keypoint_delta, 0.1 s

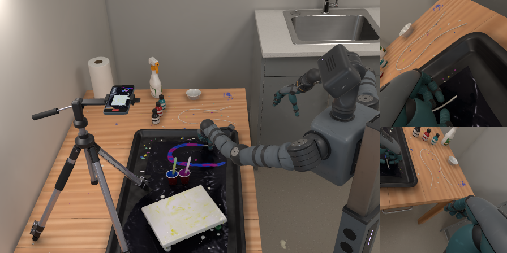R 370 1079 1582, 0 100 0, -67 0 74, 96, tips 15 -12 123, 21 106 124, 4 106 125, -13 107 122, -28 104 102. L 38 1275 1578, 0 100 1, 3 1 -100, 5, tips 17 -33 106, 18 -61 107, 6 -44 75, -10 -40 66, -21 -39 60. Camera 1273, -3 59 81, 100 4 0

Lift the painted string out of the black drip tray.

R500500500 L501504499499500503500501494t500495500i500504501m500500500r500500499l501500500
